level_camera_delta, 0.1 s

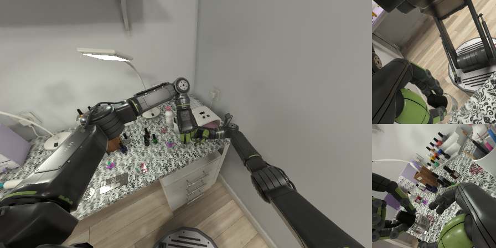R 23 459 384, -70 2 -71, -71 10 70, 54, tips 15 13 124, 23 81 125, 6 82 125, -10 40 66, -21 39 60. L -10 422 358, 3 100 -2, -23 3 97, 15, tips 16 -30 124, 24 -60 125, 5 -59 125, -10 -43 56, -22 -42 51. Base. Head 7 42. Camera 1330, 0 68 74, 100 0 0

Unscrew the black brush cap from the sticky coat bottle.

R496503501500499499501t500500500i500500500m500500500r500500500l500500501 L499500500500500500485t500481494i498509497m500512494r500501500l501501501 B500500500 E499500
